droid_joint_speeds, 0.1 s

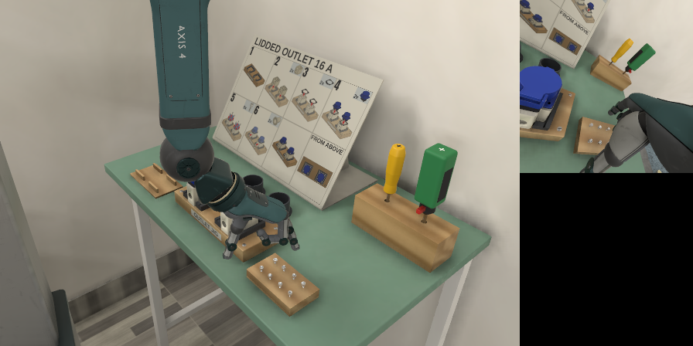R joints 106 64 118 -39 0, -51 -447 72, 0 0 -100, -27 -96 0, 72, tips 15 -13 123, 16 106 124, 6 44 75. Torso joints 838. Base. Camera -582 -176 608, 75 -38 -54, -44 -90 1

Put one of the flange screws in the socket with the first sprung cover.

[-0.08, 0.19, -0.09, -0.19, -0.70, 0.33, 0.000, 0.092, 0.021, -0.001, -0.078, 0.019, 0.000, 0.000, 0.000, -0.001, 0.000, 0.000, 0.00]
